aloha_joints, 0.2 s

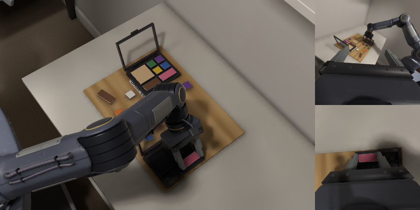R joints 11 62 21 74 101 -72 126, 595 -293 35, 7 -52 -85, -99 -15 0, 58. L joints 31 0 -12 120 57 82 65, 364 252 321, 47 -84 -26, -80 -53 27, 110. Torso joints 519. Base. Camera 259 -639 1110, 27 44 -86, 87 -49 3
[0.549, 0.001, -0.211, 2.086, 1.003, 1.434, 1.133, 1.00, 0.191, 1.084, 0.361, 1.294, 1.765, -1.261, 2.197, 0.53, 0.519, 0.000, 0.000, 0.000]

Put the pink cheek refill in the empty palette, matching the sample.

[0.549, 0.001, -0.211, 2.086, 1.003, 1.434, 1.133, 1.00, 0.190, 1.084, 0.361, 1.294, 1.766, -1.262, 2.198, 0.66, 0.519, 0.000, 0.000, 0.000]
